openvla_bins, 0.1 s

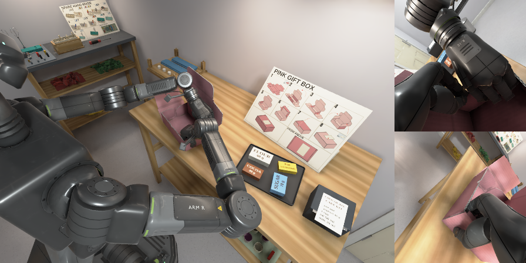R -31 60 889, 10 61 79, -69 -53 50, 3, tips 15 39 122, 21 58 125, 5 56 124, -12 54 120, -27 55 109. L 26 -14 877, 18 73 66, -53 -49 69, 0, tips 14 -39 124, 21 -48 125, 4 -48 124, -13 -50 122, -27 -53 109. Base. Camera 1530, 0 -70 -72

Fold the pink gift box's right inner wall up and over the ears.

128 128 128 128 128 128 0 131 129 127 128 130 129 128 128 128 128 128 128 128 128 128 128 129 129 128 128 128 0 128 128 128 128 128 128 128 128 128 128 128 128 128 128 128 128 128 128
